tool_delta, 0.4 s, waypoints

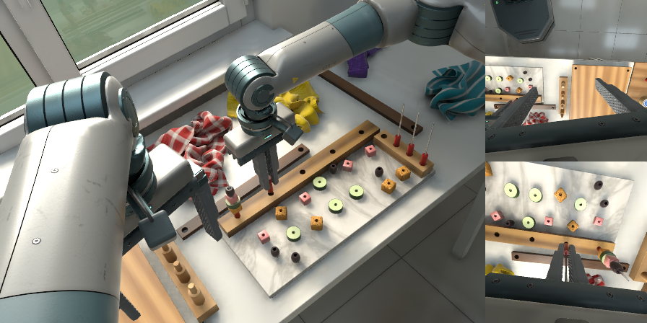R -53 699 538, 0 100 0, -82 0 -57, 11. L -162 479 245, 0 100 0, -70 0 -71, 128. Camera 780, -12 76 64, 99 15 0

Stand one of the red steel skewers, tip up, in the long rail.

R500500519500501499489 L500500499
